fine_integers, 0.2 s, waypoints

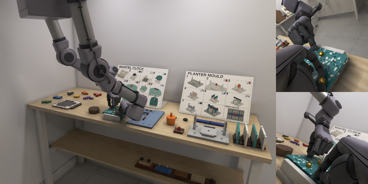R 357 14 51, 0 66 -75, 42 68 60, 0, tips 11 50 121, 20 47 125, 5 44 70, -11 41 62, -27 38 56. L 366 134 42, -14 -4 -99, 0 100 -4, 3, tips 14 -34 108, 22 -58 110, 5 -45 63, -12 -43 56, -28 -41 51. Base. Camera -210 -922 511, 58 77 -28, 80 -59 2
35667,1363,5132,-6113,-27434,-10274,0,1111,5029,12068,2040,4721,12456,500,4385,6972,-1148,4104,6182,-2728,3839,5578,36618,13398,4184,-57,-29989,645,270,1387,-3377,10785,2187,-5814,10972,500,-4481,6275,-1182,-4338,5561,-2784,-4063,5130,0,0,0

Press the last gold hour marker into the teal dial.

35556,1263,5692,-6141,-27427,-10203,0,1519,4863,12253,1942,3935,12161,500,4370,6964,-1154,4112,6148,-2729,3837,5586,36475,13553,4490,-68,-29970,625,431,1388,-3174,10786,2183,-5814,10913,500,-4466,6315,-1172,-4342,5553,-2764,-4070,5123,2,1,0
